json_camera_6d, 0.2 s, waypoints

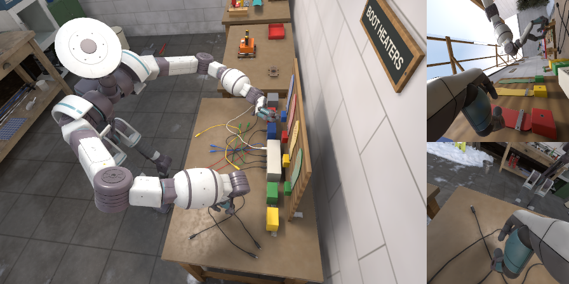R 49 326 1082, 28 72 63, -86 -10 50, 10, tips 24 36 133, 26 80 135, 9 54 93. L 322 -111 1159, 72 53 -45, 60 -17 78, 11, tips 24 -36 133, 26 -80 136, 9 -54 93. Base. Camera 1127, -11 -62 -78
{"right": {"position": [0.049, 0.326, 1.082], "rotation": [-0.424, 0.683, -0.594, -0.861, -0.101, 0.499], "gripper": 0.010, "thumb": [0.024, 0.036, 0.133], "index": [0.026, 0.080, 0.135], "middle": [0.009, 0.054, 0.093]}, "left": {"position": [0.322, -0.111, 1.159], "rotation": [-0.339, 0.830, 0.442, 0.605, -0.167, 0.779], "gripper": 0.011, "thumb": [0.024, -0.036, 0.133], "index": [0.026, -0.080, 0.136], "middle": [0.009, -0.054, 0.093]}, "base": [0.000, 0.000, 0.000]}

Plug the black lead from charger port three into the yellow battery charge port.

{"right": {"position": [0.000, 0.349, 1.065], "rotation": [-0.686, 0.517, -0.512, -0.722, -0.399, 0.565], "gripper": 0.010, "thumb": [0.024, 0.036, 0.133], "index": [0.026, 0.080, 0.135], "middle": [0.009, 0.054, 0.093]}, "left": {"position": [0.322, -0.110, 1.160], "rotation": [-0.340, 0.830, 0.442, 0.604, -0.168, 0.779], "gripper": 0.011, "thumb": [0.024, -0.036, 0.133], "index": [0.026, -0.080, 0.136], "middle": [0.009, -0.055, 0.093]}, "base": [0.000, 0.000, 0.000]}
